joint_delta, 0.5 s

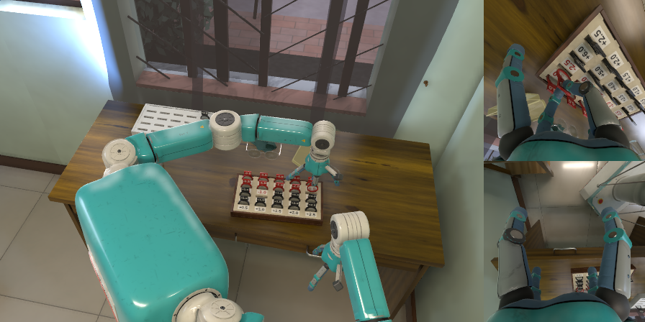R joints 74 71 -42 119 102 -107 -23, 397 -277 181, 0 0 -100, 0 100 0, 126, tips 0 -73 123, 72 0 123, 0 72 123, -72 0 123. L joints 98 14 -72 39 -91 92 -85, 599 41 91, 0 0 -100, -63 -78 0, 0, tips 0 6 123, 76 0 122, 0 -7 123, -85 0 117. Torso joints 305. Base. Camera -80 -592 1197, 35 56 -75, 85 -53 0

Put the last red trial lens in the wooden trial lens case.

Ri500500500 L489497495501496489501500t500492496i500500500m500511494r500500500 B500500500
